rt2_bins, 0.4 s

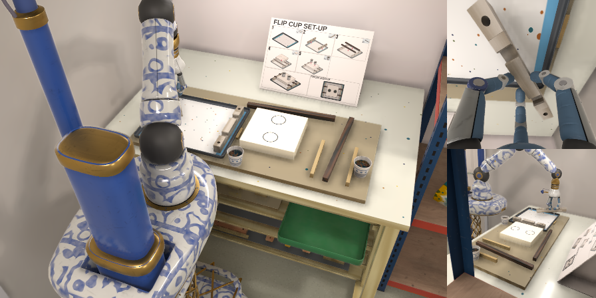R 547 226 90, 2 1 -100, 44 90 2, 28, tips 0 -22 145, 22 13 147, -18 8 145. Base. Camera -614 -458 995, 68 29 -67, 36 -93 -4

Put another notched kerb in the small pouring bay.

0 100 139 128 129 129 74 231 128 128 128 128 128 128 128 128 128 128 128 128
